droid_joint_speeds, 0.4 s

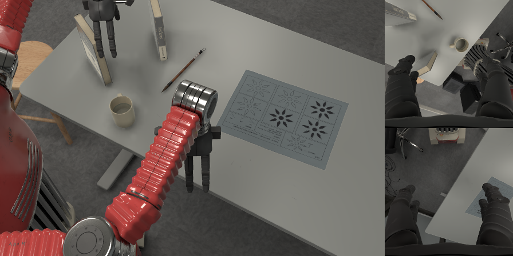R joints 107 9 -88 71 102 -98 -26, 544 12 353, 0 0 -100, 0 100 0, 126, tips 18 -74 147, 18 74 147, -18 74 147, -18 -74 147. L joints -33 84 63 129 -75 114 -51, 288 439 339, 0 -1 -100, 2 -100 1, 126, tips 18 74 147, 18 -74 147, -18 -74 147, -18 74 147. Torso joints 461. Camera 564 -512 1319, -3 54 -84, 100 0 -3

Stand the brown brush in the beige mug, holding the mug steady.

[0.00, 0.00, 0.00, 0.00, 0.00, 0.00, 0.00, 0.00, 0.000, 0.000, 0.000, 0.000, 0.000, 0.000, 0.000, 0.000, 0.000, 0.000, 0.000, 0.000, 0.37, -0.01, -0.41, -0.05, -0.03, -0.03, 0.07, 0.00, 0.000, 0.000, 0.000, 0.000, 0.000, 0.000, 0.000, 0.000, 0.000, 0.000, 0.000, 0.000, 0.002]
